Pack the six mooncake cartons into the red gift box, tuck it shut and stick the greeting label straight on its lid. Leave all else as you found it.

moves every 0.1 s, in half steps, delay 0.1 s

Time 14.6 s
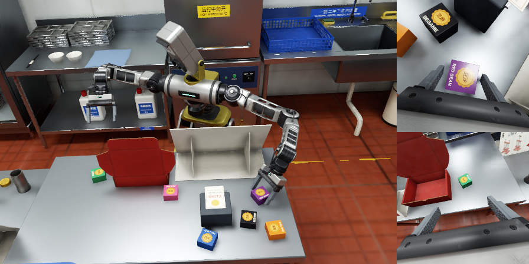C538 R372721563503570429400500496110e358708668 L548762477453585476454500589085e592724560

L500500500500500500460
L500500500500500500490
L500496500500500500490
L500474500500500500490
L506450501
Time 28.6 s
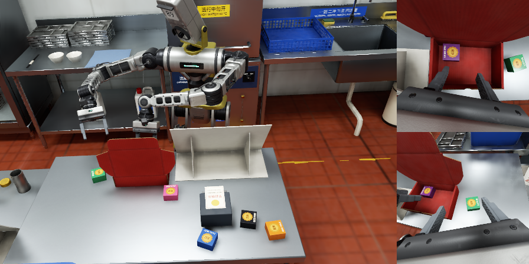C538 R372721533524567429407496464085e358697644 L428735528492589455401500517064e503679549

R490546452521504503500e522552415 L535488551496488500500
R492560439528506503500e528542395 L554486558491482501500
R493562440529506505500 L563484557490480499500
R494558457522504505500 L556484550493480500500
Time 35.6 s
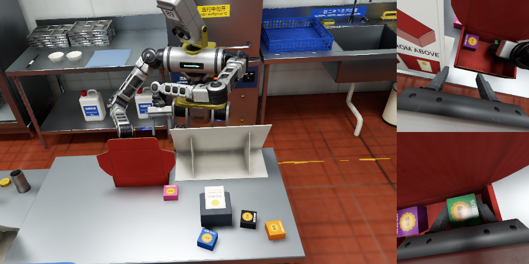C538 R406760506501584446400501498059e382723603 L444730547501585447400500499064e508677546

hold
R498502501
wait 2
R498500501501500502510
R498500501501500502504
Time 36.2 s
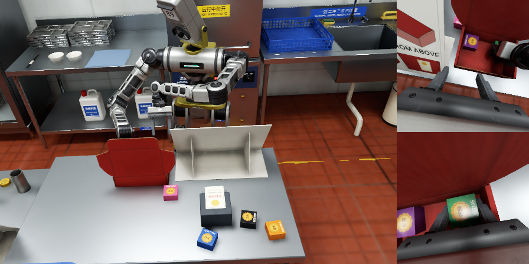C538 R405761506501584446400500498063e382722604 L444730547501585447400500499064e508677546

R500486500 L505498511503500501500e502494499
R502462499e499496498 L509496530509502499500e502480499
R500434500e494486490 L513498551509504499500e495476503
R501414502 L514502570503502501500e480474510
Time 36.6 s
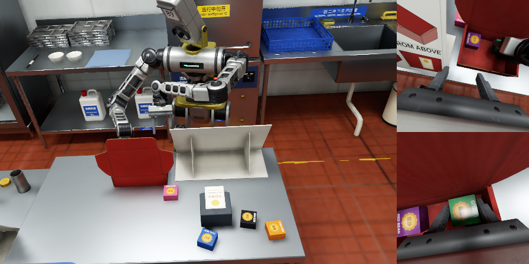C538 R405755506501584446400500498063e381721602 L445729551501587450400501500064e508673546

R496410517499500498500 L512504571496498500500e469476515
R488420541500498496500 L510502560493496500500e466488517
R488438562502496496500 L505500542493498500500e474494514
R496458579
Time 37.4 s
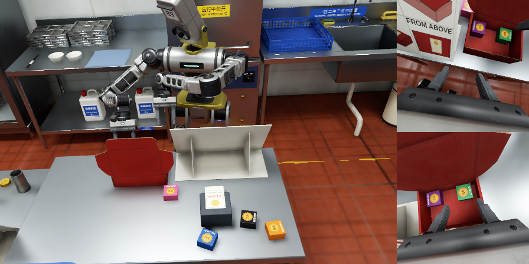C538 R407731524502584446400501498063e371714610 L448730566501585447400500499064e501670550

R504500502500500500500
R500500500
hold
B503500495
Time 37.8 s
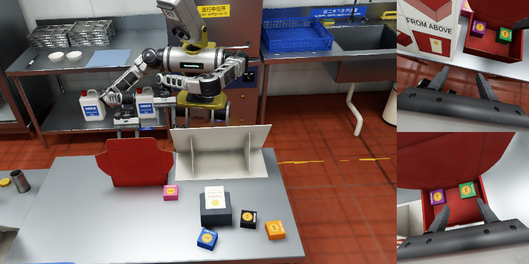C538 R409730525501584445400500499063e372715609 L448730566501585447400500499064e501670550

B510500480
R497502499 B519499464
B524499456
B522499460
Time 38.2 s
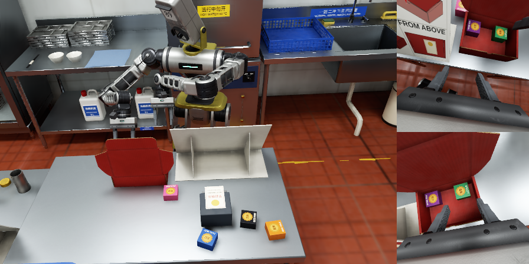C538 R402729526498584445400500504063e369715612 L443730565498585447400500505064e495670545

B514500474
B505500489
R503498501 B500500490
B498500479
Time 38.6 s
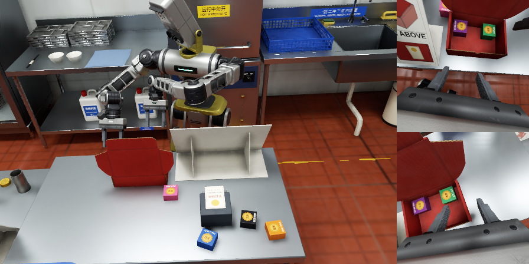C538 R390730527493584446401500513063e366715617 L435730562493585447401500513064e485670538

R498500501 B499500466
B500500454
B500500445
B500500437
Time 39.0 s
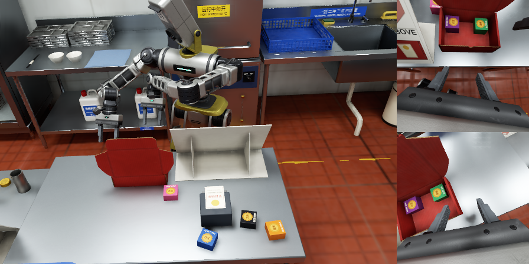C538 R381730537488584447403500523063e365714627 L429730567488585448403500523064e477670539

R499500503 L499500503 B500500431
B501500427
B501500426
B500500426
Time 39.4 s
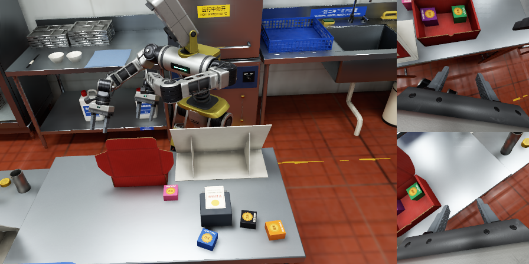C538 R363730564476584451411500545063e370714659 L416730582476585452411500545064e453670544

B499500429
B500500434
B500500441
B500500449
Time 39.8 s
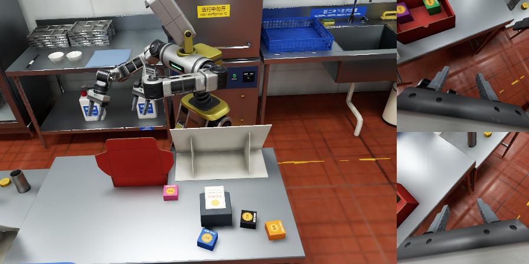C538 R353730588467584457421500561063e376714677 L409730596468585458421501561064e440670550

B500500459
B500500471
R501500497 L501500497 B500500483
R500500496 L501500497
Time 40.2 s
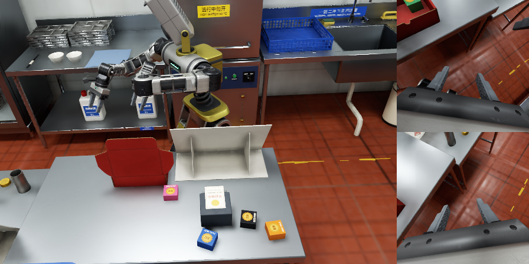C538 R349730606461584462430500572063e384715692 L405730607462585463430501572064e430670556

hold
hold
hold
L498478494498510497522e505472490
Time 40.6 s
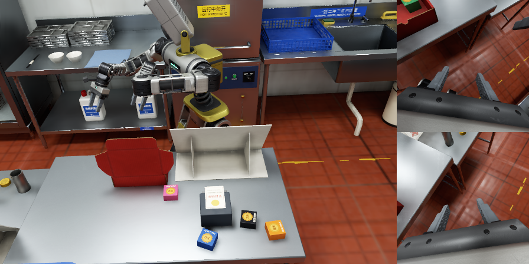C538 R348730606461584462430500572063e384715691 L405730607462585463431500572064e430670556

L494458487496520493500e511444481
L491458482494528490500e514450474
L490466480492532488500
L489472479492534488500
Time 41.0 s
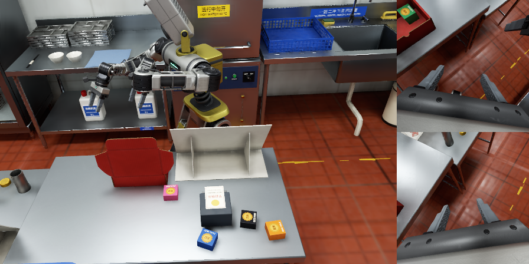C538 R348730606461584462430500572063e384714691 L403722604461585466444507582086e432660551

L489474479492536488500
L489478479492536488500
L489480479494534490500
L490480478492534491500
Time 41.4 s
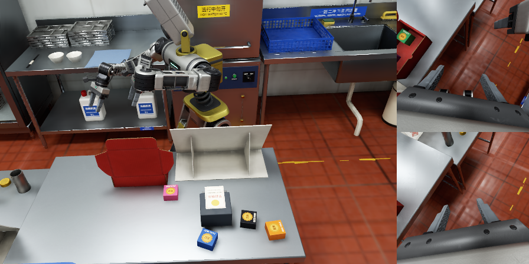C538 R348730606461584462430500572063e384714691 L401717599460587472469516594086e436657543

L490482478491536489500
L490482478491536489500
L490482478492534491500
L490484478492534491500
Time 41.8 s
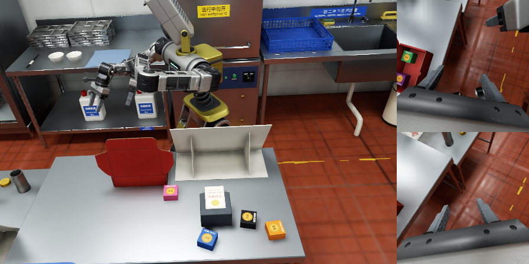C538 R348730606461584462430500572063e384714691 L399713594460589476494523597086e439655538

L490484478492536491500
L492484477492536491500
L492484477492536491500
L491484475493536493500
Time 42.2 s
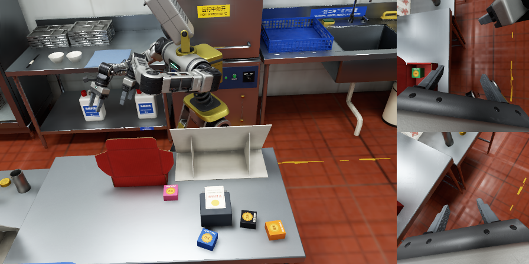C538 R348730606461584462430500572063e384714691 L397709589461590482522528593086e444654532

L491484475491534494500
L493486474491534494500
L493484474491536494500
L494484473491536494500
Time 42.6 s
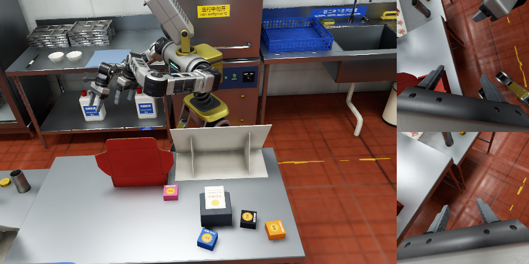C538 R348730606461584462430500572063e384714691 L395706584461591487548532582086e449653526

L494484473491536494500
L494484473491536494500
L494484473493536493500
L495484470491536494500
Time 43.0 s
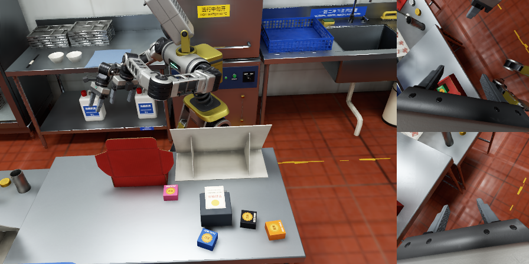C538 R348730606461584462430500572063e384714691 L394702578463592491570534563086e453654521

L496486467491536494500
L497484469492536495500
L497484469492536495500
L497484466492536495500
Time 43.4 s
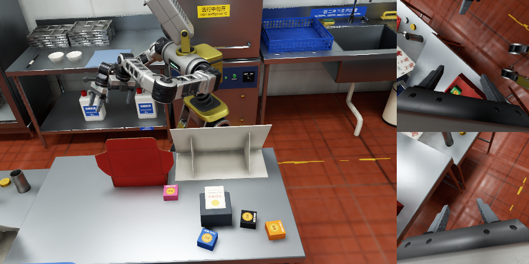C538 R348730606461584462430500572063e384714691 L393699571465594496586534539086e458654517

L499484465492536495500
L500482462492538495500
L500482460492538495500
L502482458491536496500
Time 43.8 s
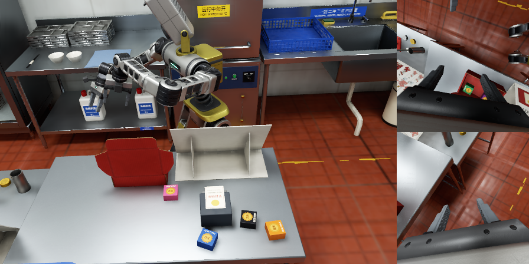C538 R348730606461584462430500572063e384714691 L393694562468595500595532507086e463656513

L504480457492536498500
L506478454493536497500
L509478447493536497500
L513474439493538497500
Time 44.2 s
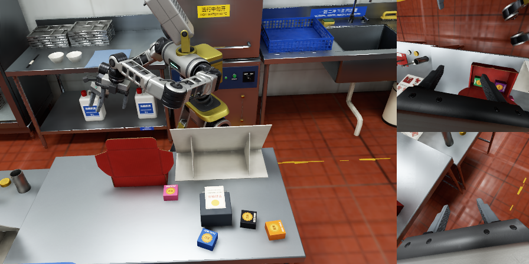C538 R348730606461584462430500572063e384714691 L394690551471596503593529479086e468656510

L515474438493534497500
L511484462497520499500
L504494488
L500500500499502498500
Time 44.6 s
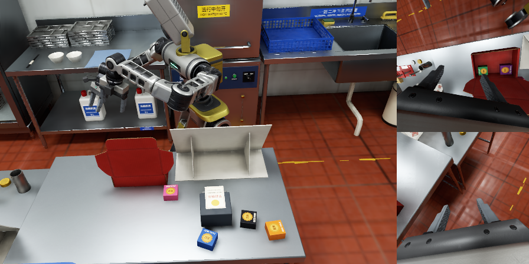C538 R348730606461584462430500572063e384714691 L397685541473596506587527460086e473657508

hold
hold
L516486461498510501500e527496490
L533472422498518501500e548498481
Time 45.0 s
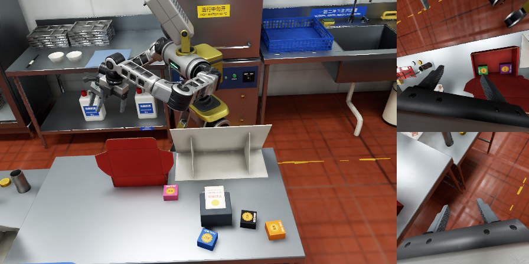C538 R348730606461584462430500572063e384714691 L396685541473596506587527459086e472657508

L548470408502510499500e560504478
L553476412504498500500
L556482421506482501500
L557488430510470501500
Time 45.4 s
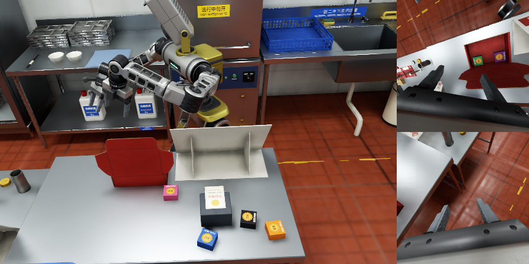C538 R348730606461584462430500572063e384715691 L408679521473596509585528456086e488658503

L555494441510466501500
L550498452510464501500
L543502460511464502500
L539504465513466501500
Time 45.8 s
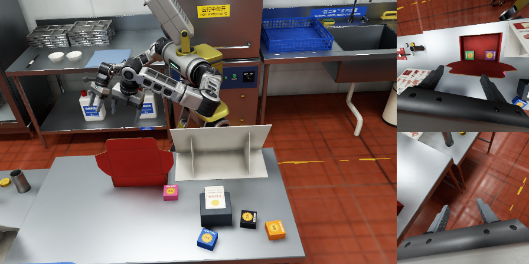C538 R348730606461584462430500572063e384715691 L419678508470595509593532482086e501661501

L537508469512464500500
L538508474510464501500
L537510476511464502500
L534512476513464501500
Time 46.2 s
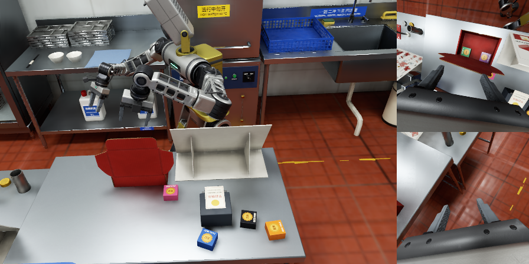C538 R348730606461584462430500572063e384715691 L428679502466594509594533511086e511664501

L534514478513466501500
L532516480513466501500
L533518481513466501500
L531518482513466501500
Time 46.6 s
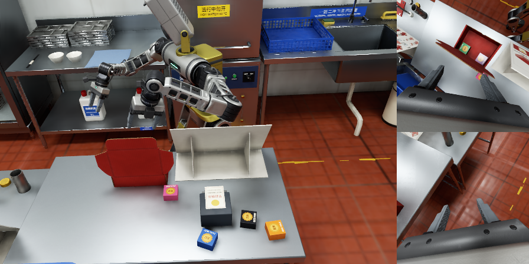C538 R348730606461584462430500572063e384715691 L435682498463592508588532536086e518667501

L531520485511464502500
L531522485511464502500
L531524485513466501500
L529528486513466501500
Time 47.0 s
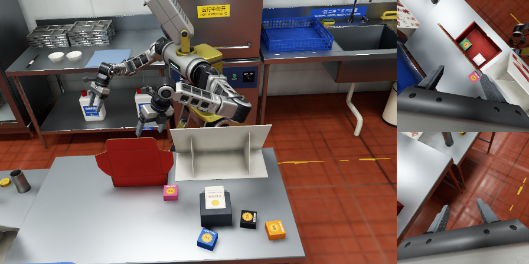C538 R348730606461584462430500572063e384715691 L442687494459591506571529564086e529671505

L529530486514466503500
L529530486514466503500
L527534487514466503500
L529538489514466503500
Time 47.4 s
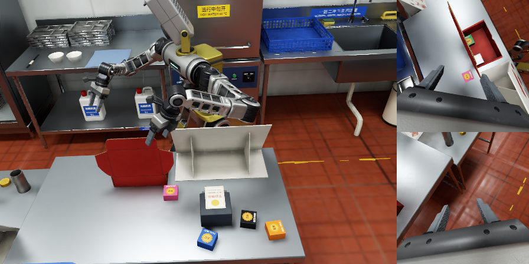C538 R348730606461584462430500572063e384715691 L449694490455589504551522583086e538673509

L529544489514466503500
L529550489514466503500
Re500500500 L527556490514466503500e539516527
L526564493513466506500
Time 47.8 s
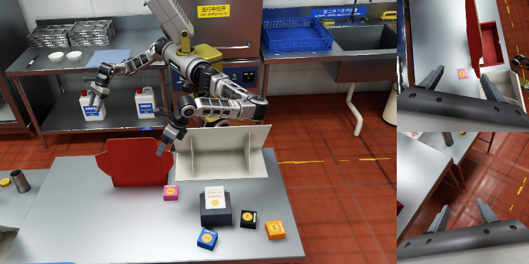C538 R348730606461584462430500572063e384715691 L455705488453588501527513596086e547676514

L525574491513466506500
L526586493514470503500
L520596494511476502500
L514600496507480503500
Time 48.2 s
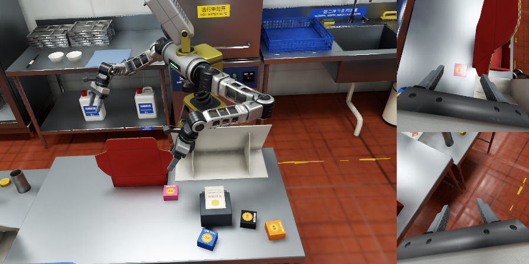C538 R348730606461584462430500572063e384715691 L461723486449586498502503600086e553677520

L510588496504488502500e503502505
L506568498503494501500e499502498
L502538499e495502496
L502516499500498500500
